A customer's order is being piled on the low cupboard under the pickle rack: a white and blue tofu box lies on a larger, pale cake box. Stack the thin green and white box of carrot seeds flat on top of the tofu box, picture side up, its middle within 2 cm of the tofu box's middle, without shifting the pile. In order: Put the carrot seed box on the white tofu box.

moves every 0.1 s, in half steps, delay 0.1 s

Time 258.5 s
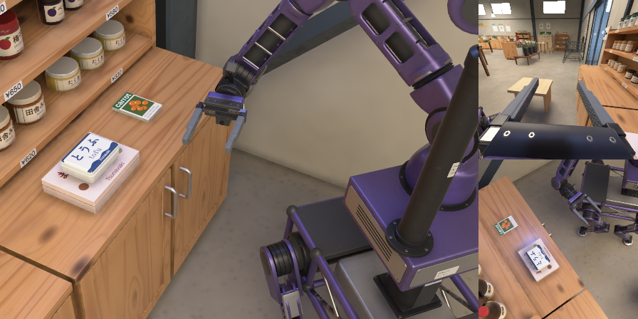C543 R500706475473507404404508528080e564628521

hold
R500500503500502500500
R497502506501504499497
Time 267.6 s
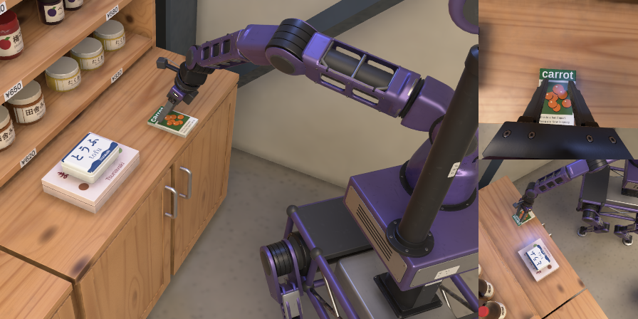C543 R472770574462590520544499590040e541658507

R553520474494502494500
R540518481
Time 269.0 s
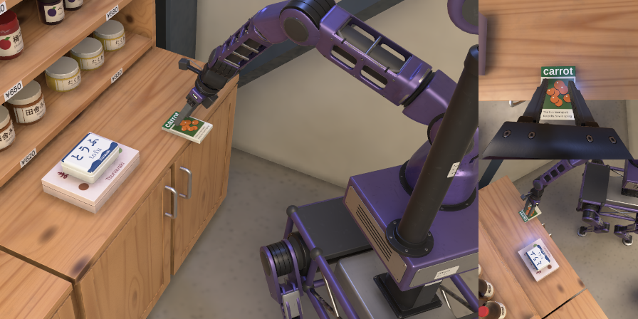C543 R482767569457589515551510585040e548646514

R516482493483520528500
R519484493483520528500e586490575
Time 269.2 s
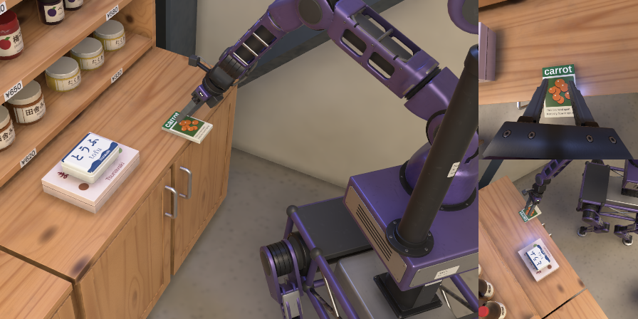C543 R483765568449585514556521580040e556642522

R521486490481518527500
R524490488483518528500
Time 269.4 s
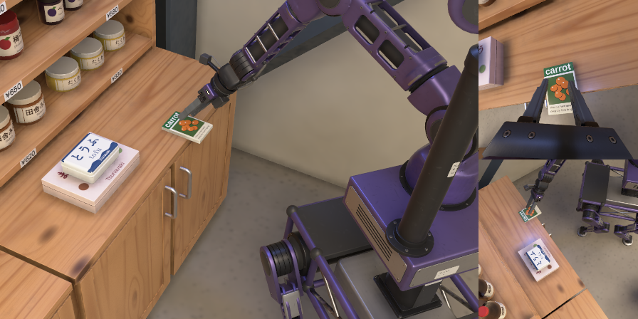C543 R486763568441580513560532574040e566641531

R526492489483520528500
R526494489483520528500
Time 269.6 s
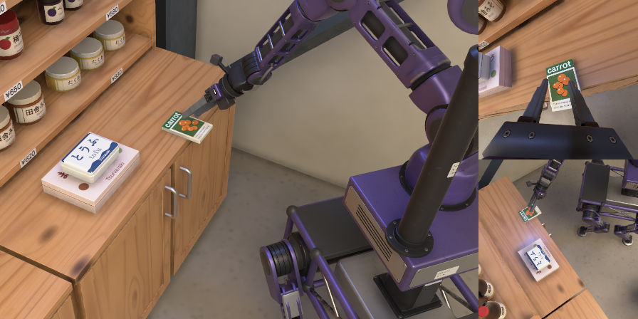C543 R488762566434575511561543567040e570640533

R528496489483520528500
R531500489483520528503
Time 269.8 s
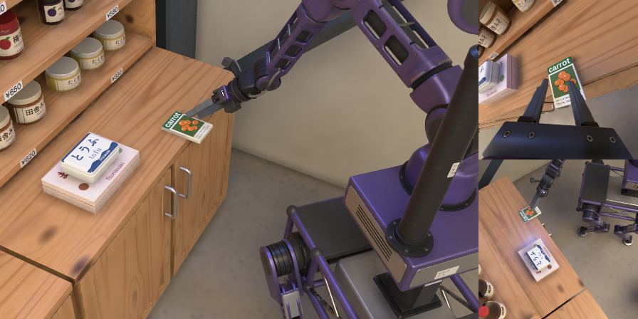C543 R492761565426566512560556557040e573640536

R528502489483520528500
R527502488483520528500
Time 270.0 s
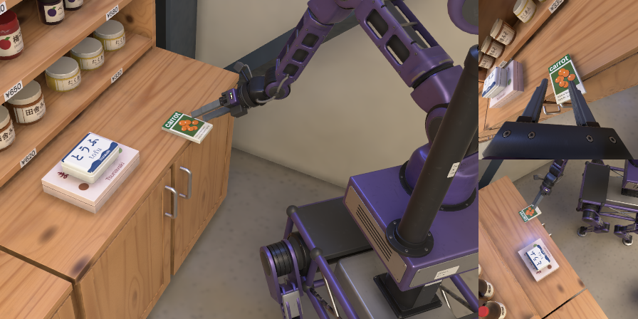C543 R495761563421559514558566548043e576642538

R527504488483520528500
R526506489483520528500
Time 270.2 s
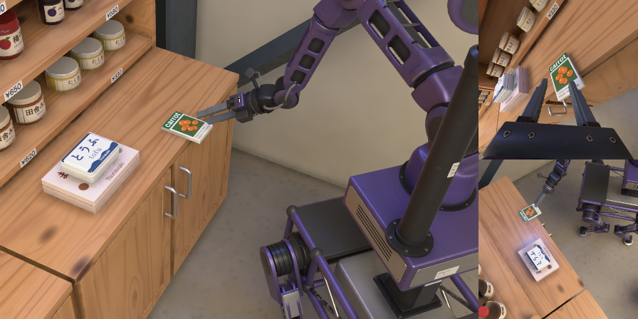C543 R497761562417554516555572541043e577644540

R523510489481520527500
R520512489483520528500
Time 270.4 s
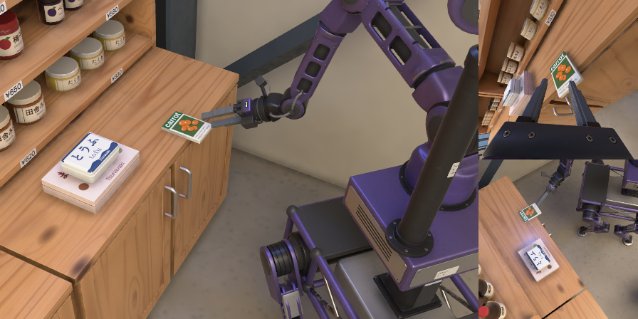C543 R500762561414546520550580532043e581648543

R520514492483518528500
R517516495483520528500
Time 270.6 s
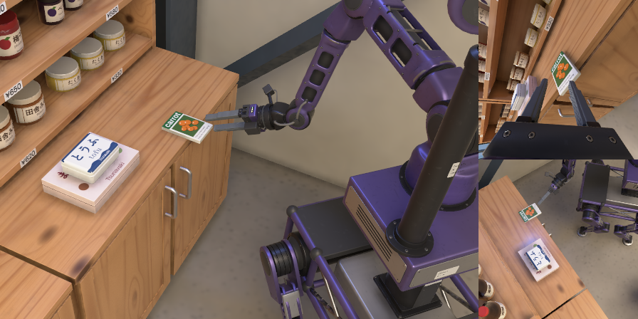C543 R502763560411539524544587523043e584653546

R513518496483520528500e518568516
R507520496483520528500
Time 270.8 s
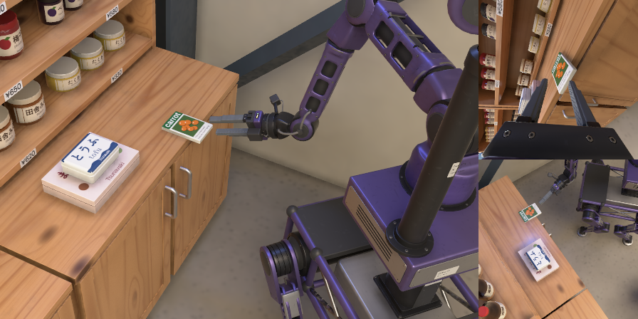C543 R504765559409529529534594511043e588664549

R504520499485518525500
R501520499485516522500
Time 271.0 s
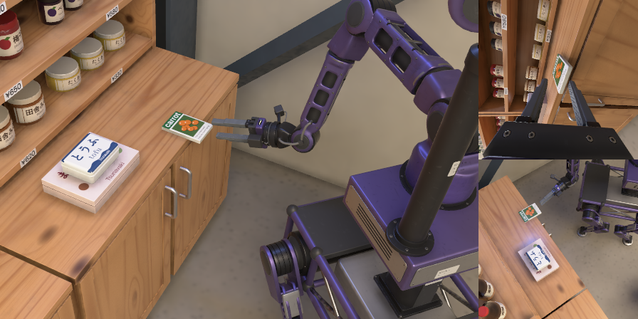C543 R505767559409524533527596505043e589668550

R499514501490512515500
R497508500496506510500
